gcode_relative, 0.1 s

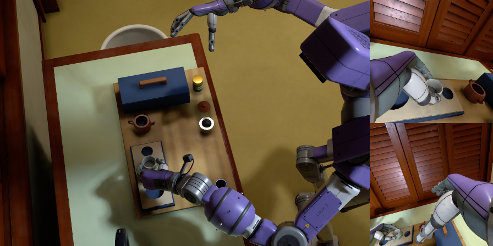R 560 -129 1129, 31 70 -64, 95 -20 23, 96, tips 15 -12 123, 21 106 124, 4 106 125, -13 107 122. L 675 152 867, 27 -74 -62, -94 -35 0, 24, tips 15 -19 124, 15 -72 126, 6 -44 63, -10 -42 56. Base. Camera 482 869 2438, 5 -48 -87, -100 -8 -2

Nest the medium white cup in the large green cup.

T2 G91 G1 X0.0 Y-0.1 Z-2.0 A0.0 B0.0 C0.0 S9.0
